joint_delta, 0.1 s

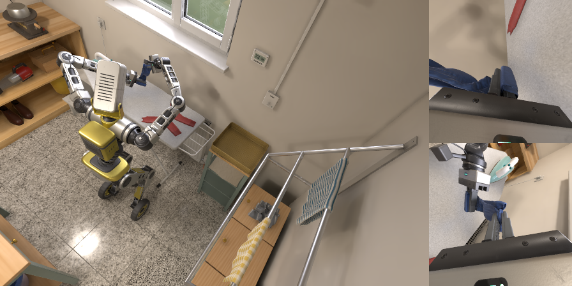R joints 111 11 -82 66 -59 59 -97, 521 120 1160, 18 77 -61, 37 53 77, 7. L joints -39 125 28 120 165 0 37, 505 155 998, 63 -64 -44, -36 25 -90, 4. Torso joints 329. Base. Camera -514 -780 2195, 58 16 -80, 48 -86 18

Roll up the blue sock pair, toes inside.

R485506504508504491495501 L501501499500506499633496 B500500500
